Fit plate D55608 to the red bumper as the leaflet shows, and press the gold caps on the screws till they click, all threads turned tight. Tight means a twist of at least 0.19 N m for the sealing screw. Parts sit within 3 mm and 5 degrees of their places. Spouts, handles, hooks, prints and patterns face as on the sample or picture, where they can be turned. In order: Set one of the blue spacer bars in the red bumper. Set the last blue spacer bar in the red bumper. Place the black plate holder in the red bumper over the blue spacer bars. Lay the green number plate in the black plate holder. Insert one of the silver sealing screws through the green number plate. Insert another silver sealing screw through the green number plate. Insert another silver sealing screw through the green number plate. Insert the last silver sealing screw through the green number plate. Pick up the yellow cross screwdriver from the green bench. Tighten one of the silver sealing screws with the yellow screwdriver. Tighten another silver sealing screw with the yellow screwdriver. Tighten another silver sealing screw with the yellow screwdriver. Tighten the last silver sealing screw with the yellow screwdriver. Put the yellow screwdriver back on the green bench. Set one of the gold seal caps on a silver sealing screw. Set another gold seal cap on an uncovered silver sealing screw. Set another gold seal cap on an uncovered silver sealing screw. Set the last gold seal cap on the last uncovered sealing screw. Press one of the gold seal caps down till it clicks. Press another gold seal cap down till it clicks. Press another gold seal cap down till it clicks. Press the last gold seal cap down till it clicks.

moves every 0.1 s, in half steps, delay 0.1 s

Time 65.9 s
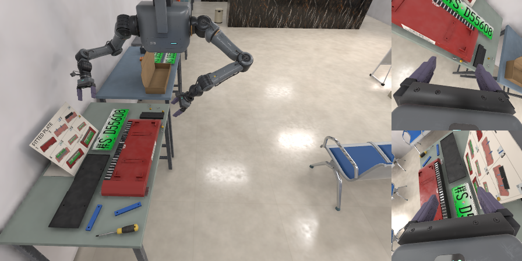C541 R329695558511569428405528512094e349656675 L468710552432573511483470594094e578639581

hold
R500496500
R500490500
R500486500
R500484500
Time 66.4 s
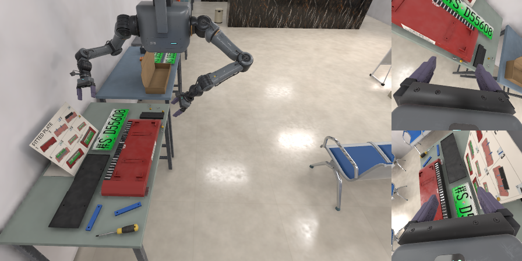C541 R329693558511569428405528512094e349655675 L468710552432573511483470594094e578639581

R500484500
R500486500
R500490500
hold
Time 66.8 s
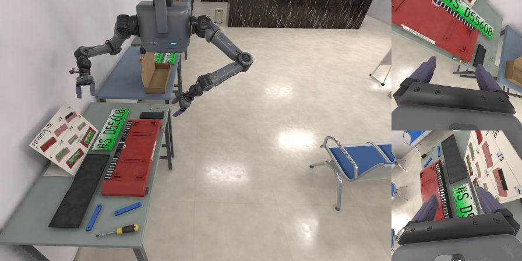C541 R329690558511569428405528512094e348654676 L468710552432573511483470594094e578639581

hold
hold
B500501497
B501504490
B502508479
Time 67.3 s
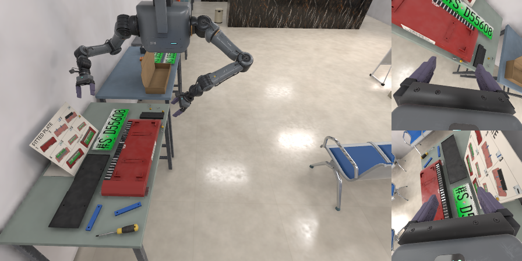C541 R328690559511569428405528512094e348654676 L468710552432573511483470594094e578639580

B503513469
B504517459
B505520451
B506522443
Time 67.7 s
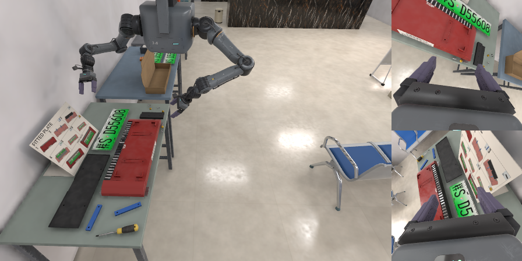C541 R327690571503569427407528522094e357654684 L465710550434573519493470595094e578639568

B507525436
B508527430
B509529426
B509530424
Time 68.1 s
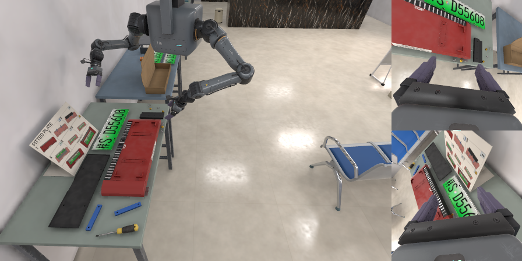C541 R328690594489569428413528541094e379654698 L459710545439573532513470594094e573639542

B509531422
B509531422
B509530423
B509529426
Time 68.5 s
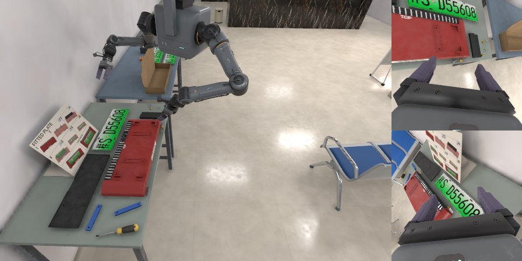C541 R335690620472569433425528560094e409654709 L451710542448573545535470589094e561639511

B508527430
B507525435
B506523442
B506520450
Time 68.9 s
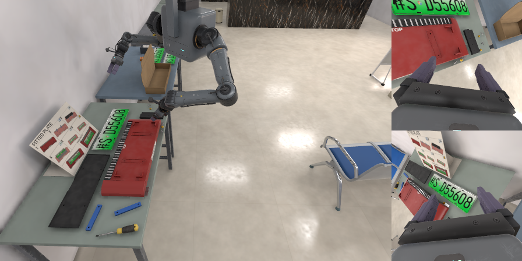C541 R346690642458569440439528574094e438654713 L443710541459573555553470579094e543639487

B505516458
B503512467
B502509477
B501505488
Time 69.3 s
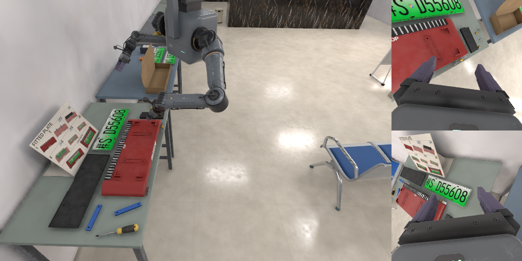C541 R354690653451569446449528581094e456654712 L438710541466573560562470573094e530639474

hold
hold
hold
hold
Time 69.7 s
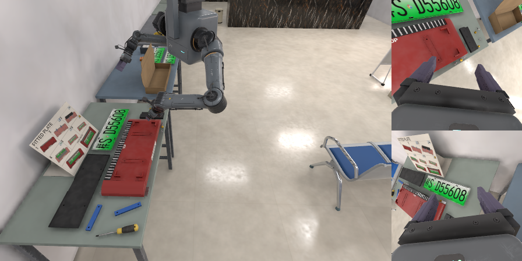C541 R355690654451569446450528582094e459654712 L437710541466573560563470572094e528639472

R499502497504500500500 L497500487498496499460
R496502494513498500500 L496500473496494498460
R495504488523498498500 L493500452494488499460
R491506487530498497500 L489500432494482499500
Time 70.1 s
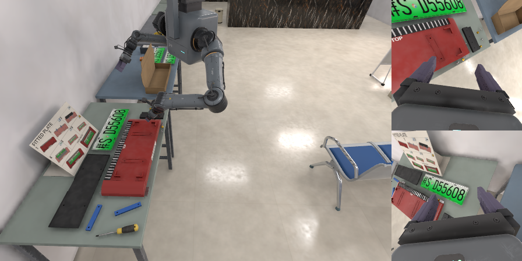C541 R354690653451572451449522583094e457653713 L437709537465574557560471574094e528638472

R489506481539496497500 L488500413492478498500
R488506479545494496500 L485500401489476499468
R488504479547492495500 L482500397489474499500
R490504479547490492500 L485500401489474499500
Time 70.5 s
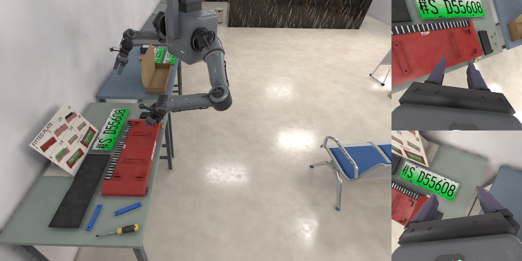C541 R352692648455585473446498584094e439646718 L434710517457578546546475585048e533634471

R493502483538490490500e356420488 L488498413491476500500
R496500487531492491500e376420476 L490498430494480499500
R498500486527492491500e381394469 L492500436494484499500
R496496489522492491500e389354462 L491498446493486501500
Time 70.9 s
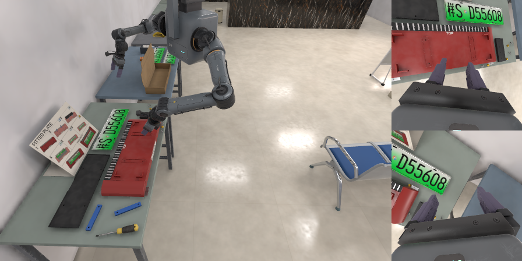C541 R351692644461592496440478577094e408629716 L432709499451580533530480593048e537631470

R496496494517494493500e407330453 L494498459496488500500
R503498499513494493500e428336439 L496502471497492501500
R503498499511494492500 L496500471497494501500
R502498496510494494500 L496500471497492501500
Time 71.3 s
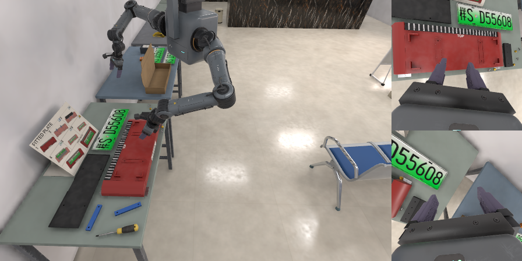C541 R351692644466594506435472571094e388595705 L430709490448581527523484596048e538630470

R502500492510494494500 L498500472497492501500
R500498491511494492500 L498500472498492499500
R501496489511492492500e474460449 L495498466497492501500
R512490486513482484500e478452442 L490498439495484502500
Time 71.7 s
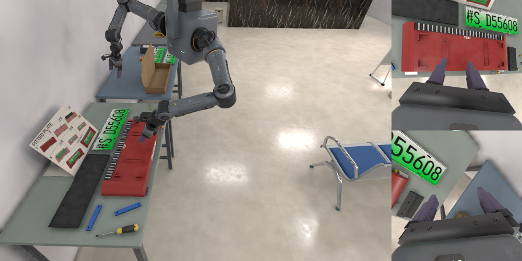C541 R351691642470595512431470565094e380583694 L429709484446581522517485597048e538629470

R520484483515470474500e482456446 L488500409492476503500
R525480486508462471500 L485498392491472504500
R533476492496460471500 L487496393491472504500
R537476498488462476500 L488498404493474505500
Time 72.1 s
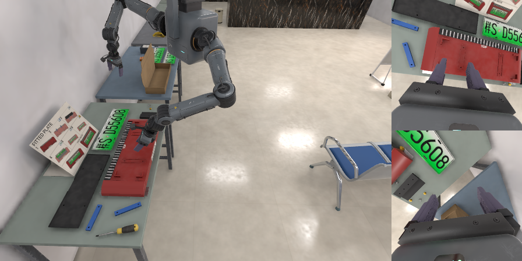C541 R356688639485598514413480545094e378575685 L427709463442581507500491600048e538629469

R536476500480466481500 L487498411493476505500
R530480502479472487500e551560586 L491498424493480505500
R524486501482478491500e543548562 L493498443496484504500
R521488499484482492500e535512538 L493498452496486503500
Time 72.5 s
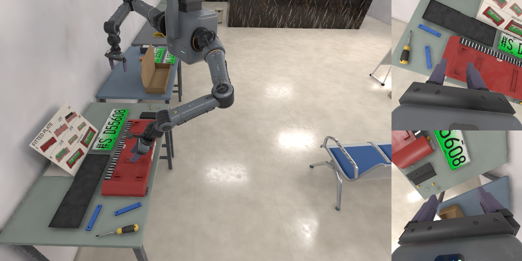C541 R363683639496600498403497524094e387583702 L425708445438579494484495599048e536629469

R518488500485484495500e531476522 L492496453496488504500
R516488504485484495500e530450511 L495498453496488504500
R526484506479476494500 L495500435496484504500
R536474509469468491500 L487496411494478508500
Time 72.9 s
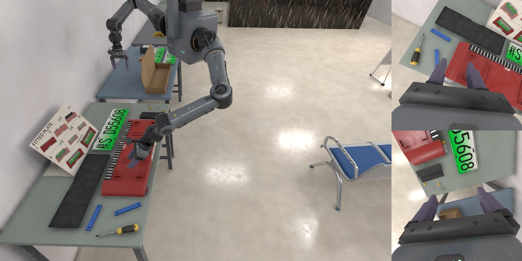C541 R367680639502599485401504510094e394580708 L423708434437577485474497597048e534630469

R542468510463464493500 L488496409494476508500
R541468512461462494500 L492498422494480508500
R543470513461462494500 L495500444495484506500
R543472513462462496500 L496500464496490503500
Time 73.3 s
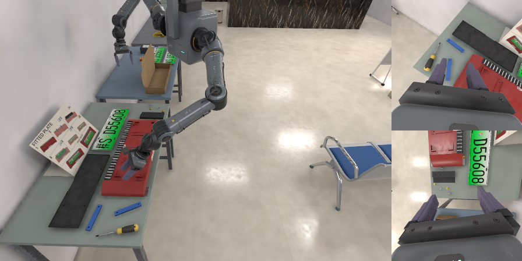C541 R376674642515591461402508480094e408565712 L421707416436572472459499591048e528632469

R538474513466464496500e528472498 L498500481497494501500
R533478510472470497500e514478494 L499500493499498502500
R525484508479478498500
R515490505485486499500
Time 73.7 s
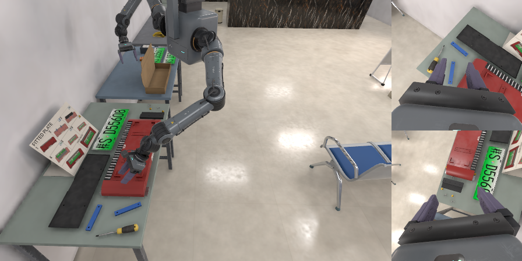C541 R384668644528579446410502456094e415559712 L421707412436571469456500590048e527633470

R507496504
R504498502498498499500
hold
hold
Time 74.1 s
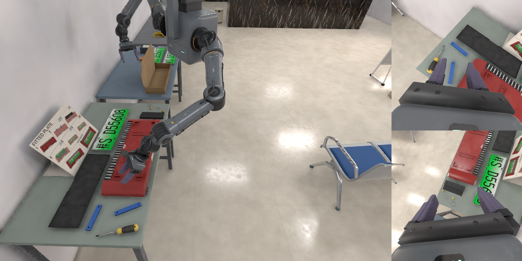C541 R386667645531576444413500451094e416558712 L421707412436571469456500590048e527633470

hold
R500504500 L500504500
R500514500e498514499 L500512500e499508497
R500524500e500524500 L500522500e501520498
R501532498e502534501 L500530500e501532498
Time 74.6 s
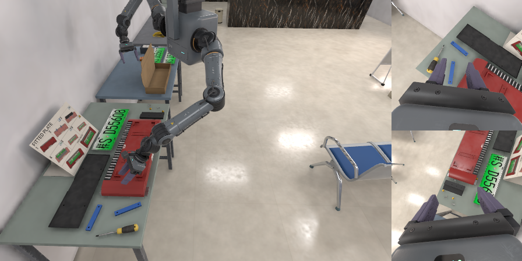C541 R386670645531577444413500451094e416560712 L421710412436571469456500590048e526634470

R498540499e500540500 L500540500e500540500
R500548500e496546500 L500550500e497546501
R500550500e493546501 L500550500e496546503
R500544500e496542500 L500542500e497540501
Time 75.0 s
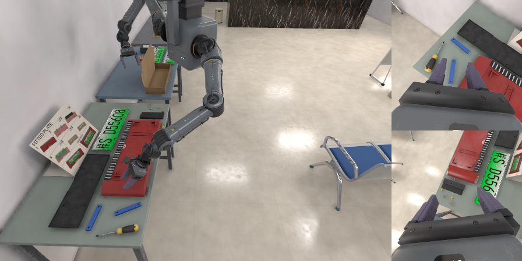C541 R386679645531576444413500451094e415569712 L421719412436571469456500590048e526643470

R500538500e500538500 L500536500e500536500
R500536500e500536500 L500538500e500536500
R500536500e500536500 L500538500e500538500
R500536500e501536498 L500536500e500538500
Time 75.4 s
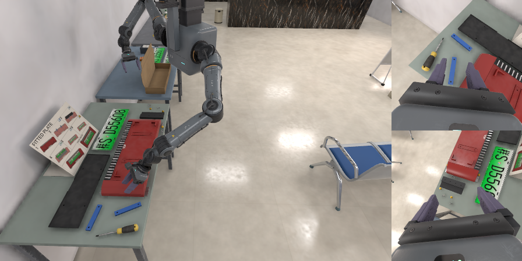C541 R386688645531576444413500451094e414577712 L421728412436571469456500590048e526651470

R500536500e503536499 L500534500e501536498
R500538500e502540501 L500538500e500538500
R500538500e500540500 L500538500e500540500
R500540500e498540499 L500540500e500540500
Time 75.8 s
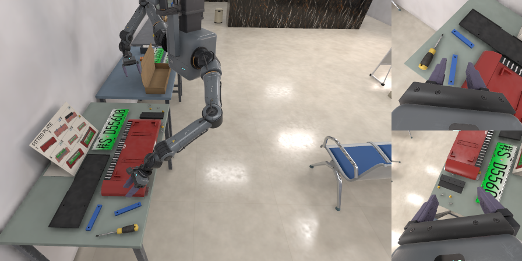C541 R386696645531577444413500451094e415586712 L421736412436571469456500590048e526660470

R500538500e500538500 L500538500e500538500
R500536500e502536501 L500536500e500536500
R499536502e500536500 L500536500e500536500
R500536500e501536498 L500536500e500536500
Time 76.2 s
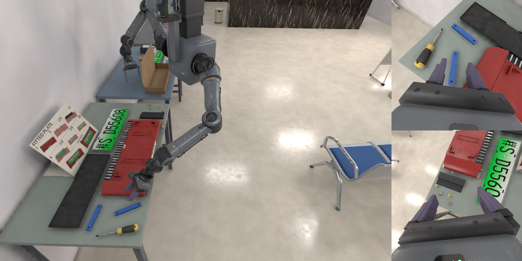C541 R386705645531577444413500451094e415594712 L421745412436571469456500590048e526668470

R500538500e500538500 L500538500e500538500
R500536500e500538500 L500536500e500538500
R500536500e500538500 L500536500e500538500
R500536500e500538500 L500538500e500538500
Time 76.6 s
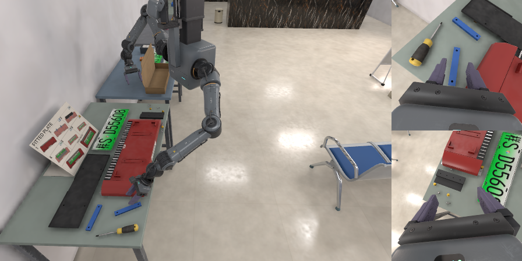C541 R386713645531576444413500451094e415603712 L421753412436571469456500590048e526676470

R500536500e500536500 L500538500e500536500
R500534500e503534499 L500534500e501534498
R500526500e508532497 L500524500e504534497
R500516500e507522499 L500514500e504522497
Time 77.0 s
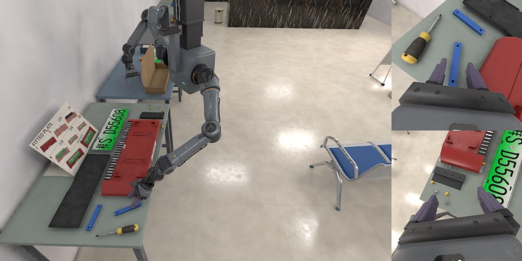C541 R386721645531577444413500451094e415611712 L421761412436571469456500590048e526684470

L500506500
hold
hold
hold
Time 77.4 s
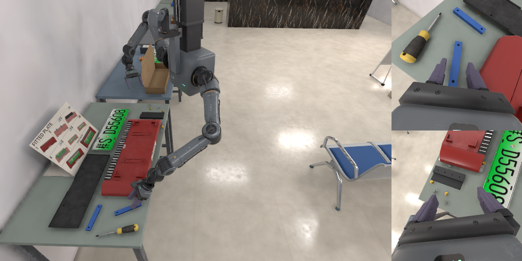C541 R386722645531577444413500451094e416613712 L421762412436571469456500590048e527687469

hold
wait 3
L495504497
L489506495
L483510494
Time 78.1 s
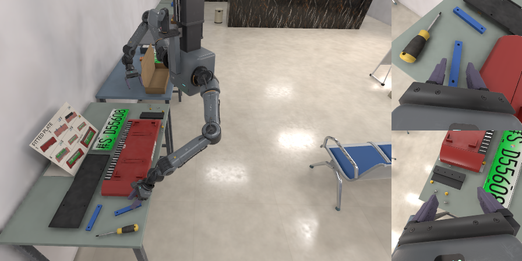C541 R386722645531577444413500451094e416613712 L420762412436571469456500590048e526687470

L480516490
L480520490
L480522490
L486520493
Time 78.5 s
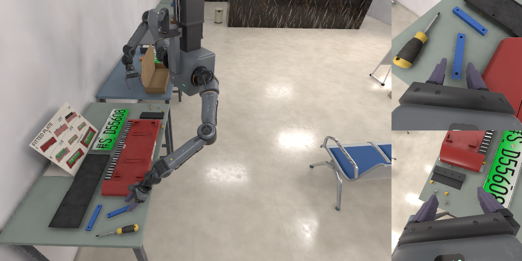C541 R386722645531577444413500451094e416613712 L416765410436571469456500590048e520689470

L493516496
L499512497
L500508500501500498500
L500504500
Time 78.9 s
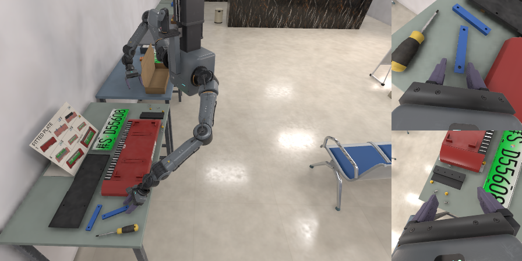C541 R386722645531577444413500451094e416613712 L414769409436571469456500590048e515691471

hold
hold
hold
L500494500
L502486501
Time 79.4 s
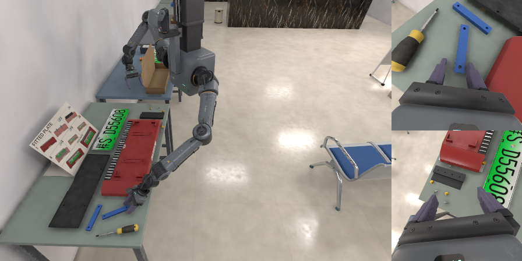C541 R386722645531577444413500451094e416613712 L414770409437571469456500590048e515691472

L509478504
L516472508
L526466511
L532462516
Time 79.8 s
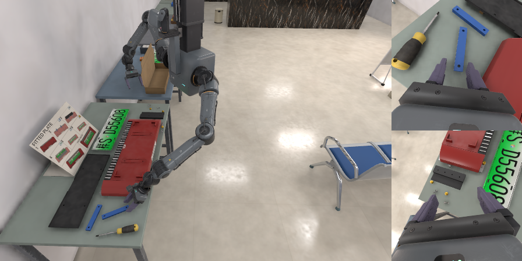C541 R386722645531577444413500451094e416613712 L416765410437571469456500590048e519689470

L534466517
L532472516
L525482513
L516490508
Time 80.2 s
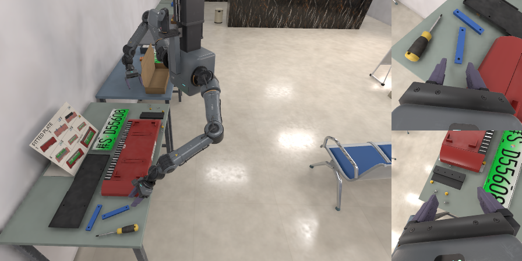C541 R386722645531576444413500451094e416613712 L423757414437571469456500590048e531685469

L507494504
hold
hold
hold
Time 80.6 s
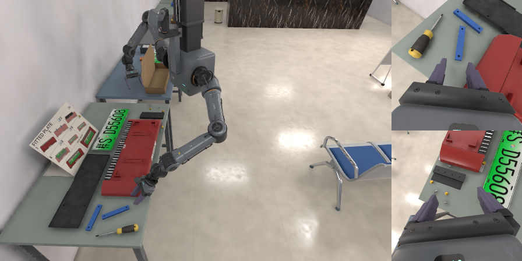C541 R386722645531577444413500451094e416613712 L426756415437571469456500590048e534683469

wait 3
L493504496
L483506494
L470510489
L459514484
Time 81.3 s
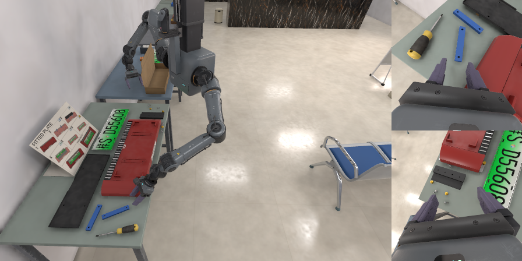C541 R386722645531577444413500451094e416613712 L424757414437571469456500590048e531684469

L447520480
L440520477
L438522476
L441524475497500501500
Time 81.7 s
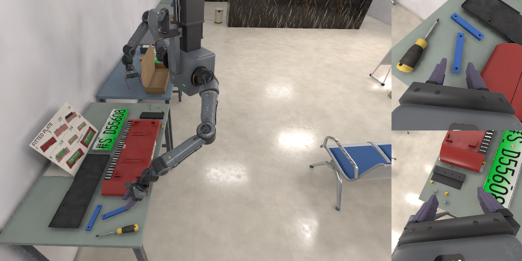C541 R386722645531577444413500451094e416613712 L413761410437571470456499590048e517688470

L448524478
R500500500 L457524483
L471524487
L481520493
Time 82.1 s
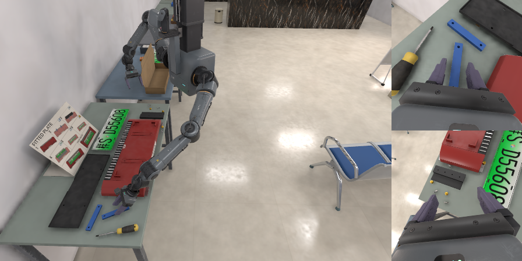C541 R386722645531577444413500451094e416613712 L401766405436571469457500590048e496689475

L495516497
L499510497
hold
hold
